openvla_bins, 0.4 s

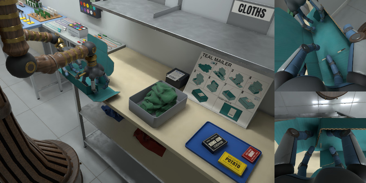R -259 -29 1392, 4 74 67, 1 -67 74, 79, tips 0 -44 179, 45 -2 180, 9 54 179, -45 0 179. L -401 -164 1508, 65 75 -9, -62 46 -63, 168, tips 0 108 179, 15 0 179, -1 -80 180, -46 0 178. Base. Camera 1733, 4 -79 -61

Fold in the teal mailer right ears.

127 110 110 128 128 128 86 128 128 128 128 128 128 114 115 127 128 128 128 128 128 128 128 128 128 200 128 128 128 128 128 128 128 128 128 128 128 128 128 128 128
